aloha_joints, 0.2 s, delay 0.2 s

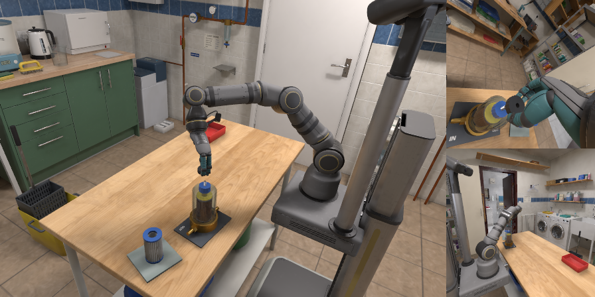R joints -15 38 38 61 15 87 -89, 362 355 1053, 0 0 -100, -71 70 0, 31, tips 12 17 104, 18 61 105, 3 61 105. Torso joints 510. Base. Camera -34 975 1558, 41 -76 -50, -86 -50 6
[-0.262, 0.657, 0.667, 1.066, 0.258, 1.518, -1.556, 0.39, 0.012, 0.017, 0.104, 0.018, 0.061, 0.105, 0.003, 0.061, 0.105, 0.510, 0.000, 0.000, 0.000]

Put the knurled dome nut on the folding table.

[-0.188, 0.731, 0.581, 1.019, 0.266, 1.380, -1.461, 0.20, 0.014, 0.029, 0.102, 0.018, 0.052, 0.103, 0.003, 0.057, 0.104, 0.510, 0.000, 0.000, 0.000]
